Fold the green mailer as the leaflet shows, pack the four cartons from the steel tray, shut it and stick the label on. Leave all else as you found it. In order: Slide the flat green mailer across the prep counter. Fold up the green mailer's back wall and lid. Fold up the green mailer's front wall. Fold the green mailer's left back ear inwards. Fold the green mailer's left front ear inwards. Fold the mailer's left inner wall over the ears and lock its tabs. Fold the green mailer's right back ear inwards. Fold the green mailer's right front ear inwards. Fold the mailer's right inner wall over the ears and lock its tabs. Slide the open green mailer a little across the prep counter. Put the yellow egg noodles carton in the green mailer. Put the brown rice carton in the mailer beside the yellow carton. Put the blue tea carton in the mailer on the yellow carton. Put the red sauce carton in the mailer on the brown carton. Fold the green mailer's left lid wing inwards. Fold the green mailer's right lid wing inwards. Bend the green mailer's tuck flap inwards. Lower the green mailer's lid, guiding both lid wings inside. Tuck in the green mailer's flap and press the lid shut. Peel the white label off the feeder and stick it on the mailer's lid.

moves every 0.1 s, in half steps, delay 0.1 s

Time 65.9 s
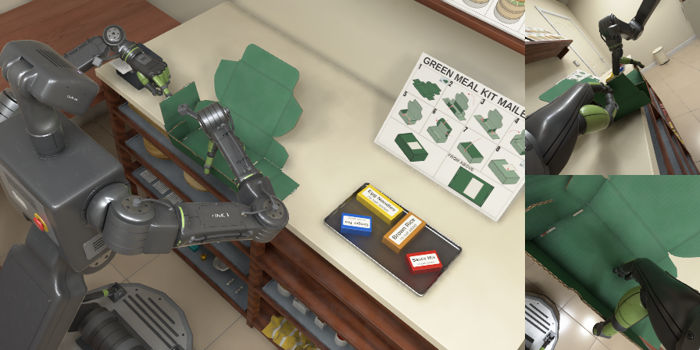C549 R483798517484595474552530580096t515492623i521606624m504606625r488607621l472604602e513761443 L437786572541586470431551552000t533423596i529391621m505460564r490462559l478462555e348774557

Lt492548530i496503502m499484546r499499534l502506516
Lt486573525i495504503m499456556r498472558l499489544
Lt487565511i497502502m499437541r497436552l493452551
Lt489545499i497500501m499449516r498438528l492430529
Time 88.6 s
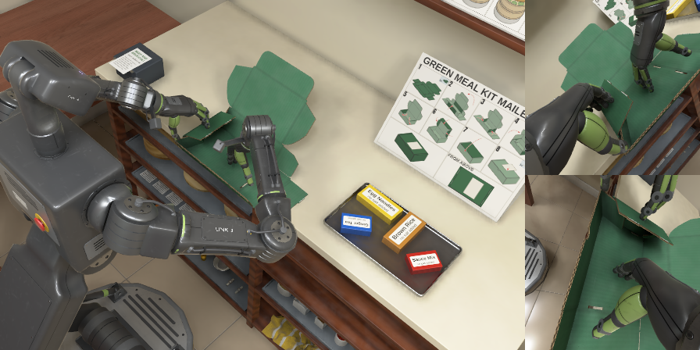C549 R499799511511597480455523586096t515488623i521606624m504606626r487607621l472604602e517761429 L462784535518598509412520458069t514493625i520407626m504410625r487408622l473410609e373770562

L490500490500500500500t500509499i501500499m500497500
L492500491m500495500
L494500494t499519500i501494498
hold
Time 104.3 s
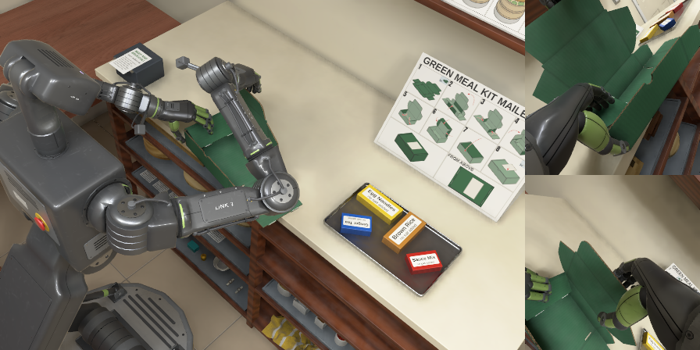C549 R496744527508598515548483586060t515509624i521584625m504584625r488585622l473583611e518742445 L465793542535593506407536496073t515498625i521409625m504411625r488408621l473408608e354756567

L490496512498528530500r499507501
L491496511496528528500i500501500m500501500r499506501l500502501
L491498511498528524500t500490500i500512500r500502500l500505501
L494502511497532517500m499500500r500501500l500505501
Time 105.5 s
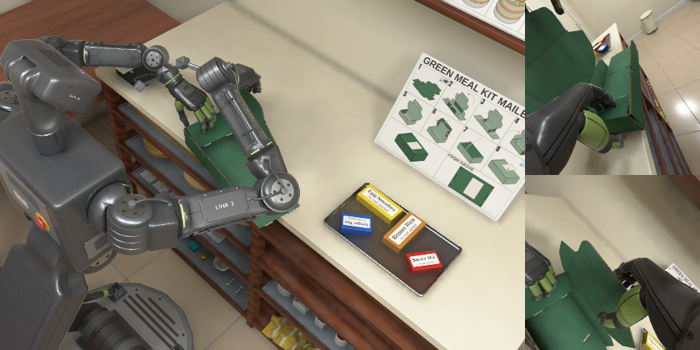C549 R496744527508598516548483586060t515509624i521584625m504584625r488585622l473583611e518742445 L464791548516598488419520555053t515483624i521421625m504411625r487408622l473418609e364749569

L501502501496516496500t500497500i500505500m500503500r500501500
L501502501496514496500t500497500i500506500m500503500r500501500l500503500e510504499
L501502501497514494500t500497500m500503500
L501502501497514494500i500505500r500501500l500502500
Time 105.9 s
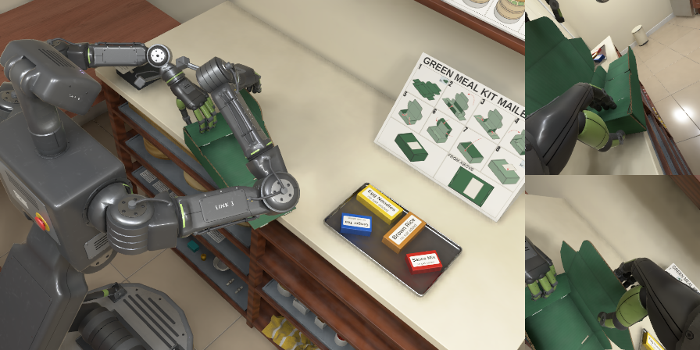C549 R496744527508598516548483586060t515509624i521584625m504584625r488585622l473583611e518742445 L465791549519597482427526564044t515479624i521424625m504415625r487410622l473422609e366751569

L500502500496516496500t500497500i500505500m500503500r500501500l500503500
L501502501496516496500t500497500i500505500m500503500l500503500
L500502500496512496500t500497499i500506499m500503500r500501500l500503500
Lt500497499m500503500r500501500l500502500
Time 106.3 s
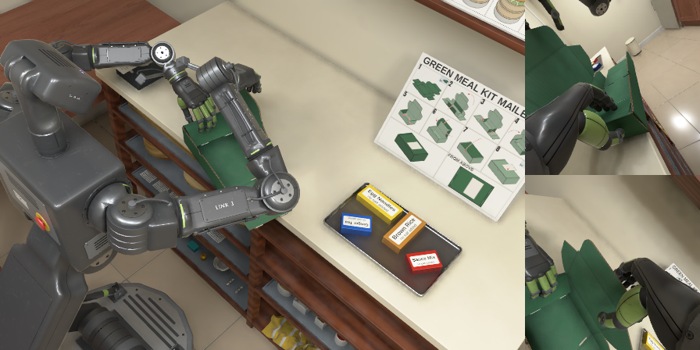C549 R496744527508598516548483586060t515509624i521584625m504584625r488585622l473583611e518742445 L466792549521595477436531570037t515476624i521428625m504419625r487410621l473425609e369754568

Lt500497499i499506499r500501500l500502500
Lt500498500m500502500r500501500l500502500
Ri499500500
L503504497507502504500r500501500
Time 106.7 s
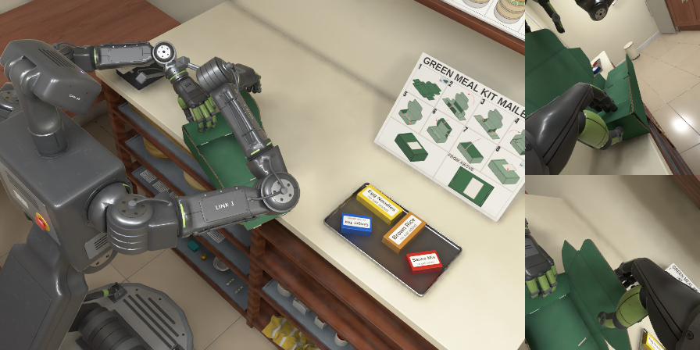C549 R496744527508598516548483586060t515509624i521584625m504584625r488585622l473583611e518742445 L466792549521595476437532571033t515473623i521430625m504422625r487411621l473428609e369754568

L510508496515506510500
Ri501500500 L514510495521508516500r500501500
L517512495521508516500t500498500i500502500r500501500
L513514496517506515500
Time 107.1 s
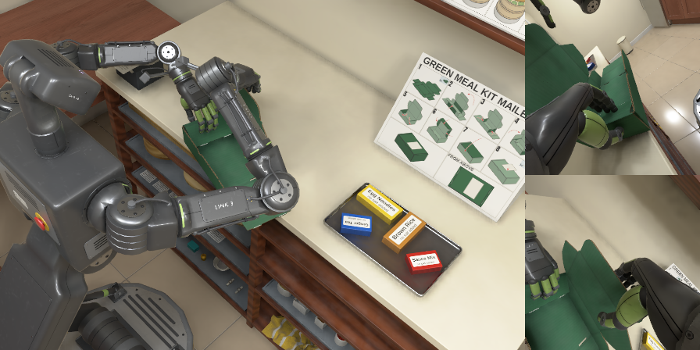C549 R496744527508598515548483586060t515509624i521585625m504584625r488585622l473583611e518742446 L467793549512598485438519576032t516474624i521432625m504422625r487412621l473428609e376751568

L506514497514504512500i500501500r500501500
Ri500499500 L501512499512502510500t500495499
L499510499511502509500r500501500
L499508499515500510500t500495499i500503500m500502500l500502500
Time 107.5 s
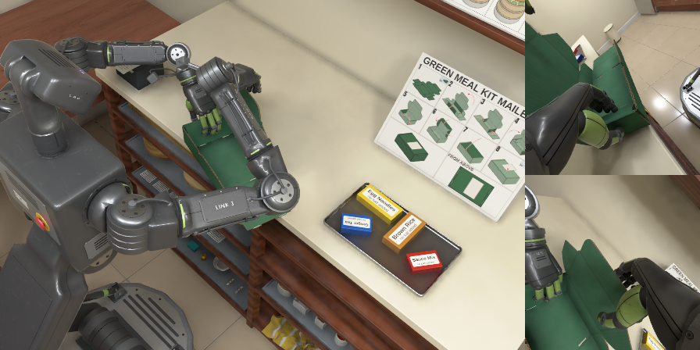C549 R496744527508598515548483586060t515509624i521585625m504584625r488585622l473584611e518742445 L468795549504600494439507579032t516474624i521432625m504422625r488413621l473428609e380748568

L499508499522500515500t500495499r500501500
L500508497525500518500t500495499i500504500r500501500
L500506497524500519500t500494499i500505500m500502500l500501500e537470495
L499506499524500519500t500493498i500505499m500502499r500502500l500501500
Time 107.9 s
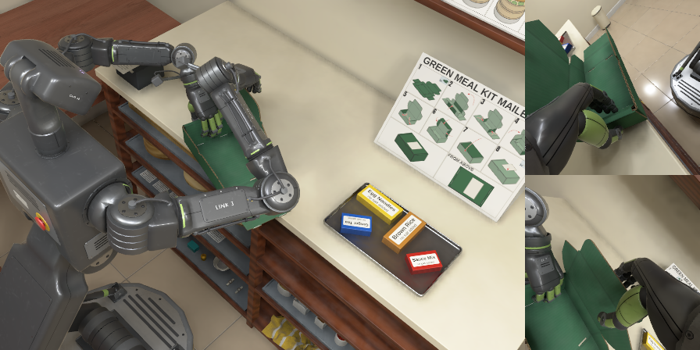C549 R496744527508598516548483586060t515509624i521585625m504584625r488585622l473584611e518742445 L468797550493599509439489578027t516471623i521434625m504424625r488414621l472430609e386743568

L499506499526500519500t500492498i500505499m500503499l500502500
L497504497519500515500t500491498i500506499m500503500r500502500l500502500
L496502498510500507500t500490498i500507499r500502500
L496500501t501488497m500502500r500502500
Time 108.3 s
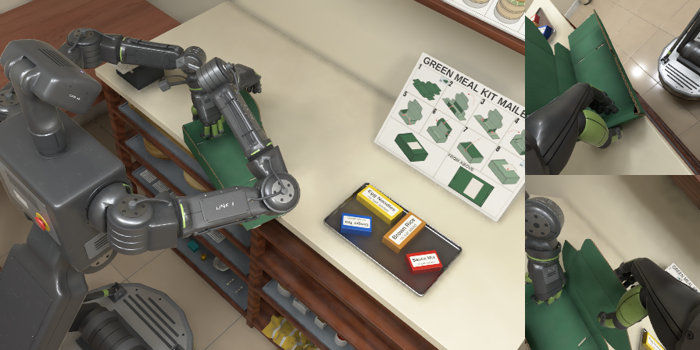C549 R496744527508598516548483586060t515509624i521585625m504584625r488585622l473584611e518742445 L468797550482596523441471575025t515470623i521435625m504427625r488416622l472432609e391739566

Ri500498500 L496498501t501487496i499507498r500502500
L496496501t501486495i499508498r500502500
hold
Lt502484495i500510498m500501500r500503500
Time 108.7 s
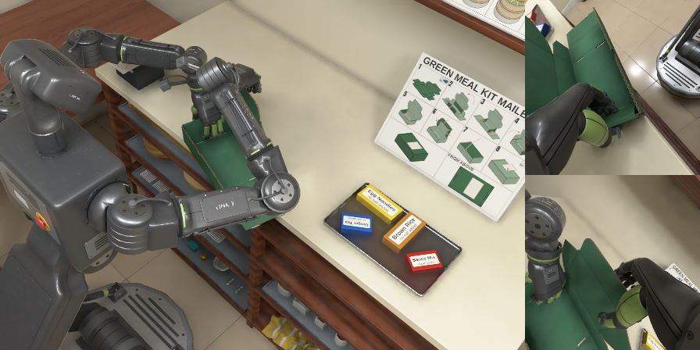C549 R496744527508598515548483586060t515509624i521584625m504584625r488585622l473584611e518742445 L468796550481595523441470575023t515470624i521434625m504428625r488418622l472432609e391739567

Lt502482494i500512497m500504499l500502500
Ri501500500 Lt502481493r500503500
Ri500501500 Lt502480493i499513497r500503500
Lt502478492m500504499r500503500
Lt502477492r500503500
Lt503476491i499514496m500504499r500504499
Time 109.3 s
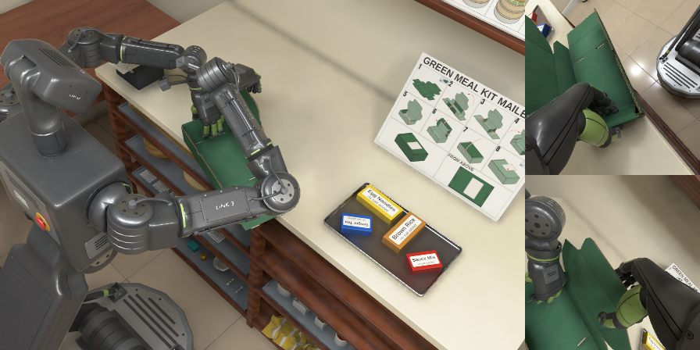C549 R496744527508598516548483586060t515509624i521584625m504584625r488585622l473584611e518742445 L468796550482596523441471575023t515469624i521435625m504429624r488424622l472434609e391739567

L499496499
L499494499t503474490i500516495m500505499r500503500
Lt503473489r500502500
hold
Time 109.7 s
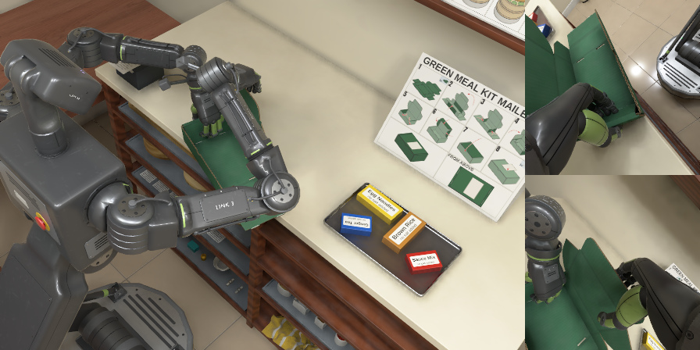C549 R496744527508598515548483586060t515509624i521584625m504584625r488585622l473584611e518742445 L468796550482596523441471575022t515469624i521435625m504429625r488428621l472434609e391739567

Lt503472487i499517494m500506498r500503500
Lt504471487i499518494r500503500
Lt504470486m500507498r500503500
hold
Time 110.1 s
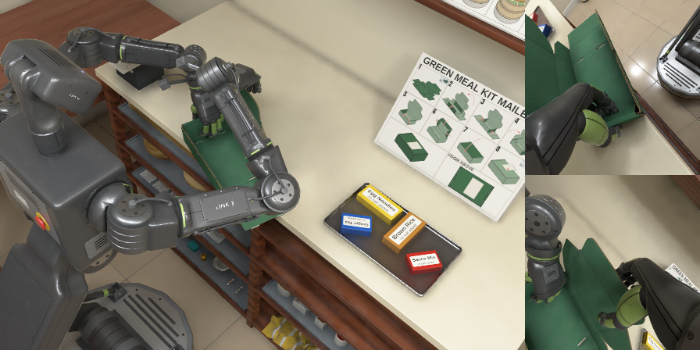C549 R496744527508598515548483586060t515509624i521584625m504584625r488585622l473584611e518742445 L468796550482596523441471575021t515468623i522435625m504429624r488430621l472434609e391739567

Lt504470485i498519493r500504499
Lt504468485i498521493m500508498l500502500
L497498497t504468485i499522493r500504499
L496496496t504469485i500522492m500507498l500503500
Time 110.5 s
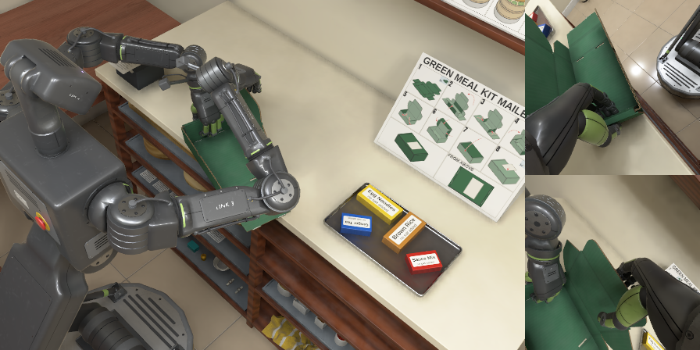C549 R496744527508598515548483586060t515509624i521584625m504584625r488585622l473584611e518742445 L468796550482596523441470575013t516464622i520438625m504433624r488432621l472434609e391739567

Lt503473486i499523491m500506498r500503500l501504499
Li497524490m500507498
Lt502472485
Lt502470484i497523490r500502500l500502500
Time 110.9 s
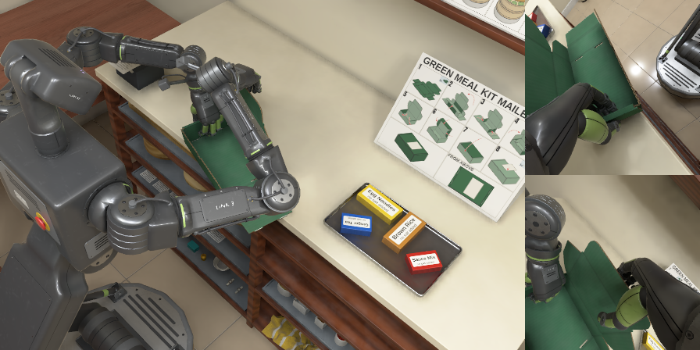C549 R496744527508598516548483586060t515509624i521584625m504584625r488585622l473584611e518742445 L467795550482595523441470575006t517460622i523440625m504437623r488435620l473437609e390739567

L499502499
L499506499
L499508499
L499510499t507469484i500521491r500503499l501503499
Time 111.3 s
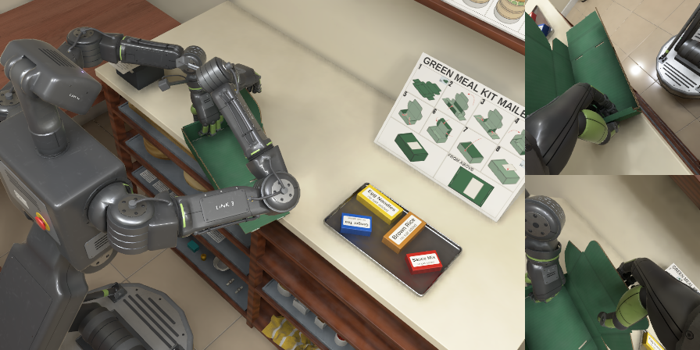C549 R496744527508598516548483586060t515509624i521585625m504584625r488585622l473584611e518742445 L467796550482595523441470575006t513460622i520442625m504438623r488435621l472437609e390739567

L499514499
L499516499
L499520499t509468483m500504499l500501500
L497524500
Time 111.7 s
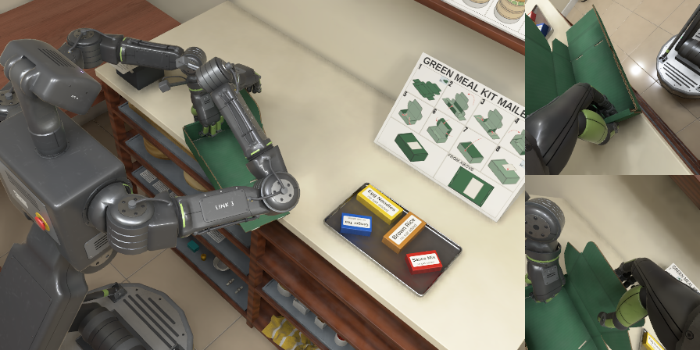C549 R496744527508598516548483586061t515509624i521585625m504584625r488585622l473584611e518742445 L468797550482595523441470575006t512461622i519443625m504439623r487437620l472438609e391740567

L497524500t508468483
Ri500498500
hold
Lm500503499r500502500l501502500
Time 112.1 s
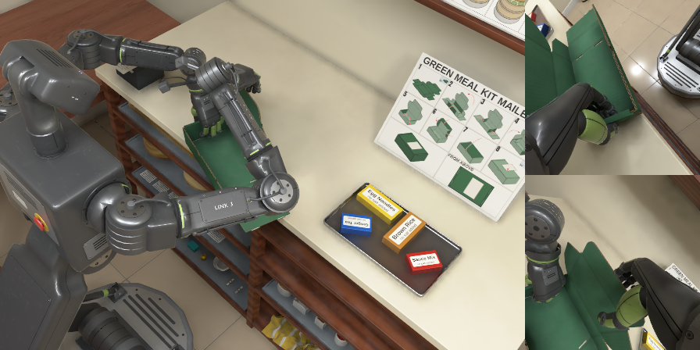C549 R496744527508598516548482586060t515509624i521585625m504584625r488585622l473584611e518742445 L468797550482596523441471575005t512462622i519444624m504440623r487437620l472439609e391740566

hold
L496524501
L496526501
L494528503
L494530503
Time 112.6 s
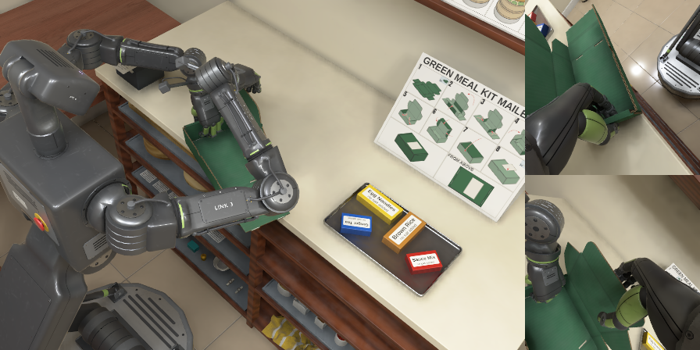C549 R496744527508598516548482586060t515509624i521584625m504584625r488585622l473584611e518742445 L468798550482596523441471575005t512462623i519444624m504440622r487438620l473440609e391740566

L493532504
hold
hold
Rt500493500i500506500m500507500r500507500l499510497 L496512501500500503500i501517493r500502500l500502500
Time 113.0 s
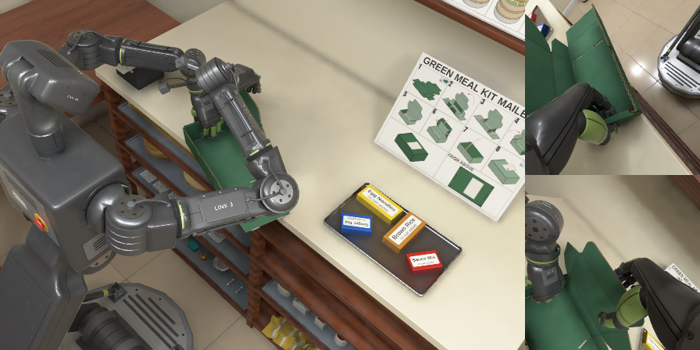C549 R496744527508598516548482586060t515509624i521584625m504584625r488585622l473584611e518742445 L468798550483596523441471575005t512463623i519445623m504441622r487439620l473440609e391741566

R503500500t501481499i501520499m500519500r500519500l500515494 L496498498500500500500
R510502490500504500500t501480499i501522498m500520500r500517500l499518492 L494496494500494500500
R518502478501508499500i500514498m500514500 L489496491500488500500e486490505
R522500471503510497500t500495499r500506500l499509496 L488498490501486499500r501504499
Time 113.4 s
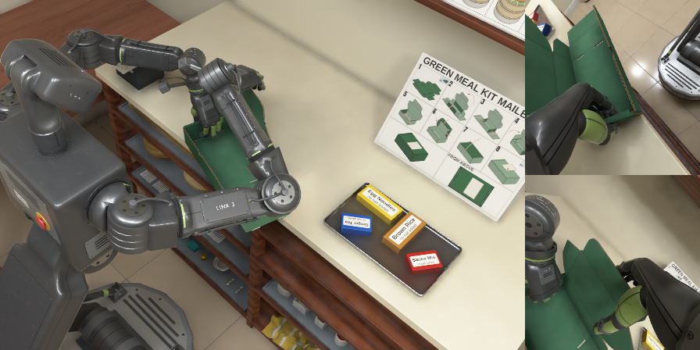C549 R499744525509598516551482584096t515489623i522606624m504605626r488603622l473599605e518742443 L467798549482596522438472573005t512462623i519444624m504440623r487438621l473440610e389740567

R522502471503508497500r500504500 L489498491503486500500
R525504474501508499500i500499501 L489498494501486501500
R530504477501506499500 L490500496500486500500
R542502477504498499500e511506451 L490500493500484500500
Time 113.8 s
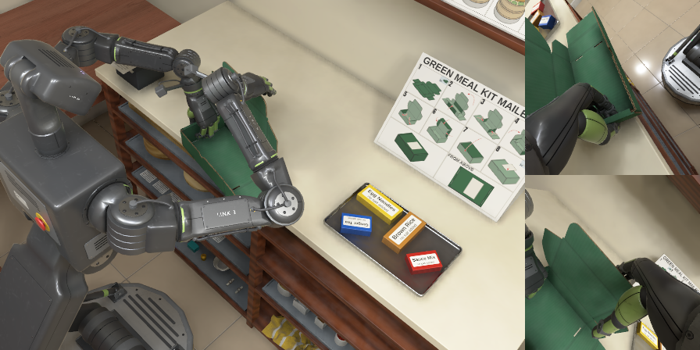C549 R505745520511598517555480581096t515488623i521605624m504606626r487607622l472604602e520744437 L465797548480596520431472567005t512462623i519444624m504440623r488439621l473440609e386739568

R550502477504488499500 L490498493501484501500
R556502475501484499500 L490498493501486501500
R560502476501482499500 L490498493501488499500
R560504476504482499500 L490500493501488499500
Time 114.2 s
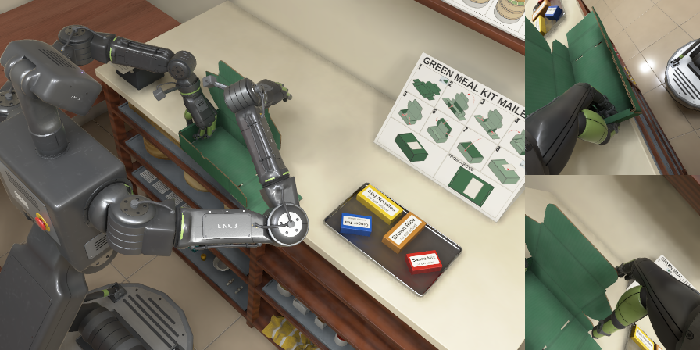C549 R517746515510598520546478586096t515488623i521604625m504606626r487607622l472604602e522746424 L463797546478596518424472559005t512462623i519444624m504440623r488439621l473440609e384739569

R559506472504480499500 L492500494501488501500
R558516459506474497500 L493498496501490501500t507467483i500519492
R558526445509468497500
R557532435510466499500
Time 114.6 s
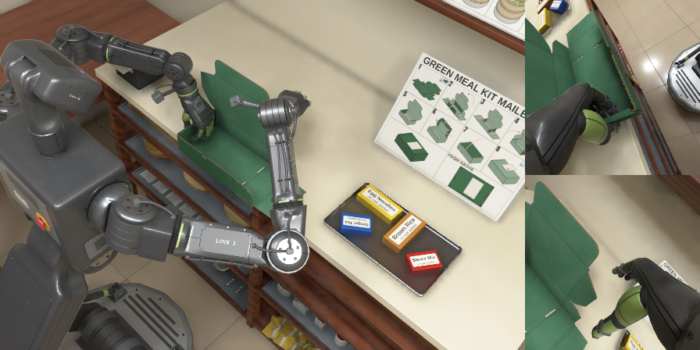C549 R528749508508597525531474592096t515488623i521604625m504606626r487607622l472604602e522748412 L462797546477596516421472554005t515463623i525445624m504440623r488439621l473440609e382739569

R555532433510464499500
R555536433509464497500 Lt501466481i491518490l500501500
R551538438509462497500 L497500500
R535544447507462499500
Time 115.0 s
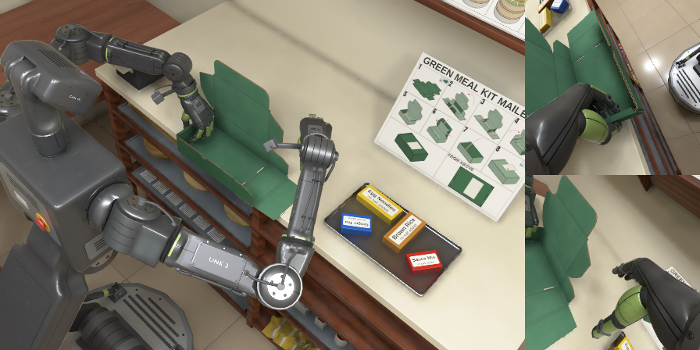C549 R541757494501595533506467594096t515488623i521604625m504606626r488607622l472604602e518751393 L462797545477596517421472554005t515463623i524445624m504440623r488439621l473440610e382739569

R522550454506462500500 Lt504467483l502502499
R514554459506462500500
R509550463503464500500
R503532477501478499500
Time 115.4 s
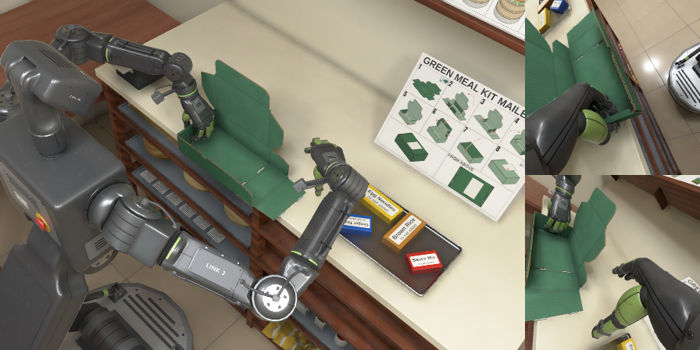C549 R546770483490593536477463590096t515488623i521604625m504606626r488607622l472604602e515756389 L462798545477596516421472554005t513462623i521444624m504440623r488439621l474440609e382739569

R499510493500492500500
hold
hold
hold
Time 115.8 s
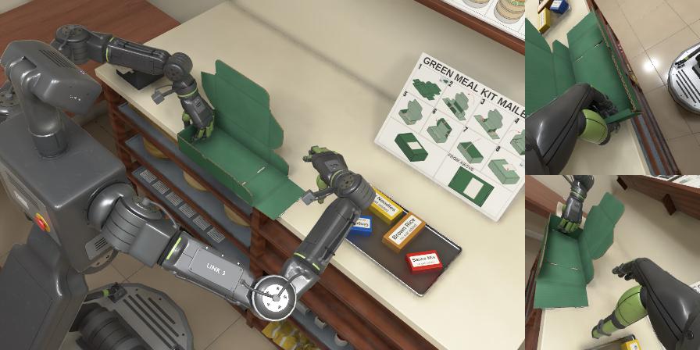C549 R546771482488593536473462589096t515488623i521604625m504606626r487607622l472604602e515757390 L462798545477596516421472554005t513462623i521444624m504440623r488439621l474440609e382739569

hold
R496498501 L496498501
hold
R496498501
Lt506467483m501503499r500504499l500501500
hold
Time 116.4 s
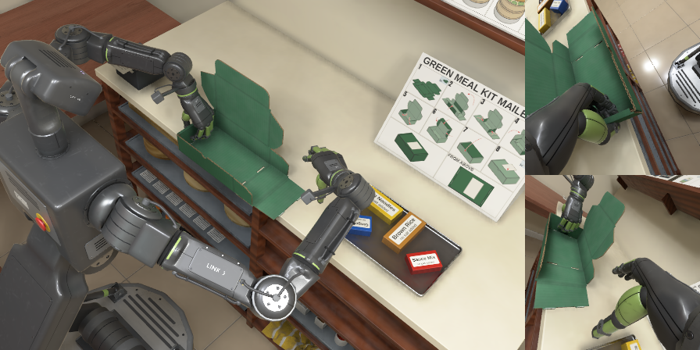C549 R546771483488593536474462589096t515488623i521604625m504606626r487607622l472604602e515757390 L462797545477596516421472554005t513462623i521444624m505440623r488439621l474440609e382739569

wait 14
Li499520490m500502499r501505498l501502499
hold
hold
Lt508467483i501518492l501500500
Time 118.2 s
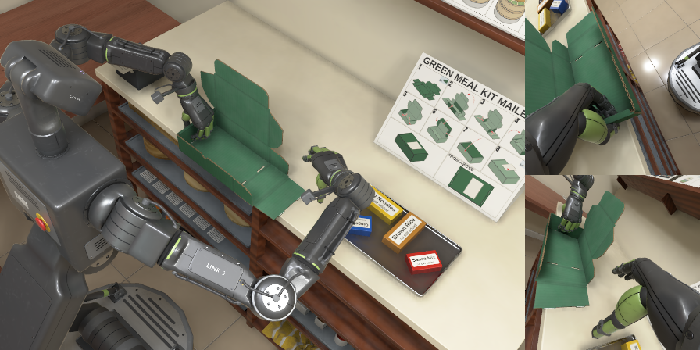C549 R546771483488593536474462589096t515488623i521604625m504606626r487607622l472604602e515757390 L462797545477596516421472554005t511462623i518444624m505441622r488439620l474440609e382739569

hold
hold
Lr500504499l499500500
hold
hold
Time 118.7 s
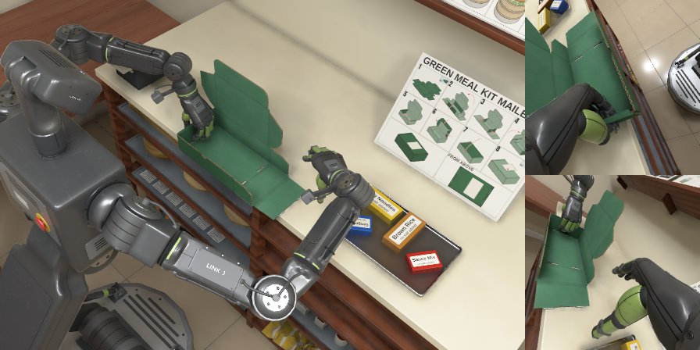C549 R546771483488593536474463589096t515488623i521604625m504606626r487607622l472604602e515757390 L462797545477596516421472554005t511462623i517444624m505440622r488439621l474440609e382739569

hold
hold
hold
hold
Lt510467482l499501500
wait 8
Lt511467483l499502500
hold
hold
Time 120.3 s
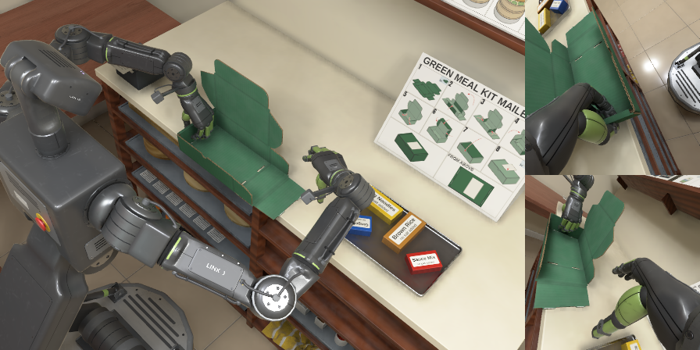C549 R546771483488593536474462589096t515488623i521604625m504606626r487607622l472604602e515757390 L462797545477596516421472554005t511462623i517444624m505440622r488439621l473440609e382739569

Li503519492l499500500
hold
hold
hold
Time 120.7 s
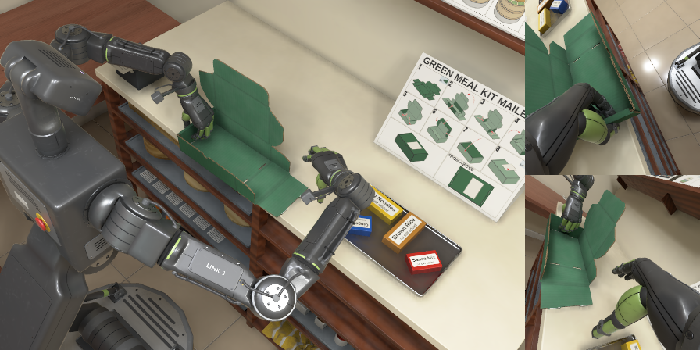C549 R546771483488593536474462589096t515488623i521604625m504606626r487607622l472604602e515757390 L462797545477596516421472554005t511462623i517444624m505441622r488440621l472440609e382739569

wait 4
Rt517505501i501509497m500503499
Rt546537498i502520490m500515497r499507497l499502499
Rt559568481i504535477m500527492r498517493l496506496
Rt538589461i505531476m500537482r497526487l492512490 Li503520491
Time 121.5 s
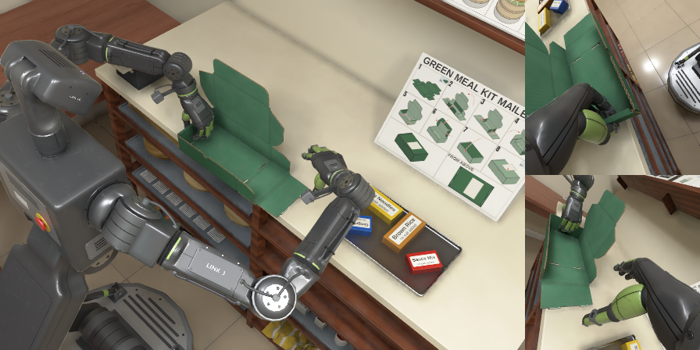C549 R546771483488593536474462589087t562520621i523622616m504622623r487615619l471607601e515757390 L462797545477596516421472554005t511462623i517444624m505441622r488440621l472440609e382739569

Rt497582455i503520483r496529479l491513488
Ri502506493m500515489l492513486
Rt483522487i501503496m500507493r498508493l496506494
Rt491505499i501498501m500496504r500499502l498503497
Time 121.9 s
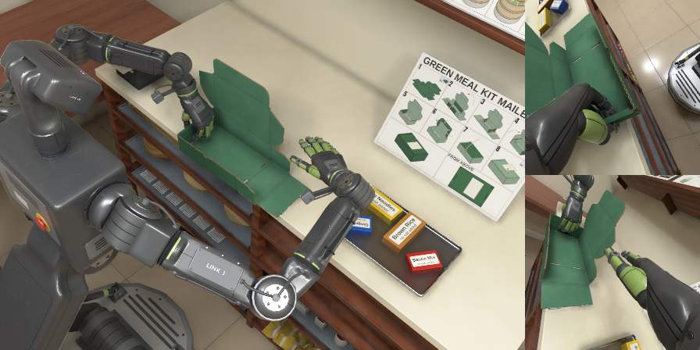C549 R546771483488593536474463589031t563599577i526641600m504649607r483642600l462618591e515757390 L462797545477596516421472554005t512462623i518444624m505441622r488440621l472440609e382739569

Rt493495508i502491508m500449521r501471519l500493505
Rt489487514i502478518m501401501r505419514l506456516
Rt482481515i501474518m501404458r507400472l514423494
Rt480485509i501480512m501444442r506431443l515431460
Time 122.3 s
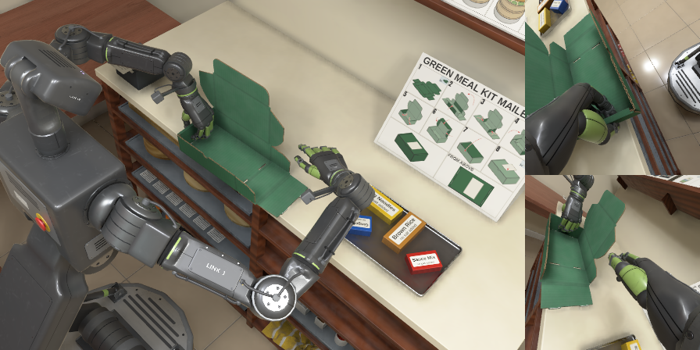C549 R546771483488593536474463589000t548589591i529622616m505553607r488561613l462571605e515757390 L462797545477596516421472554005t512462623i518444624m505441622r488440621l472440609e382739569

Rt485491504i500488506r502476446l516466451
Rt493495501m500499488l506495473
Rt498497501m500500494l500500492
R499498501t500497502m500501495l500500498 Lt507475489i502516493r500503499
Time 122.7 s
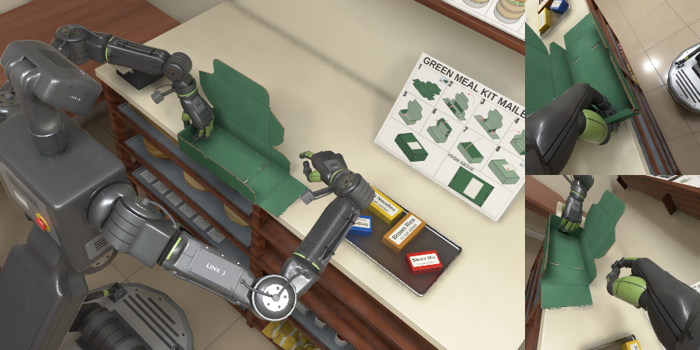C549 R546771483489593536474462589000t533580594i529610621m505539568r490537560l478537558e515757390 L462797545477596516421472554005t512462623i518444624m505441622r488440621l472440609e382739569

R500506506500498500500t500498500 Lt502491497i501506498m500501500r500501500
R503514509500496500500l500500498 Lt500501500i499499500m500499500r500499500l500499500
R503518509501494499500 Lt500503500i498497500m500496500r500497500l500496500
R503518509 L497498500t500504499i498495500m500494500r500495500l500494500
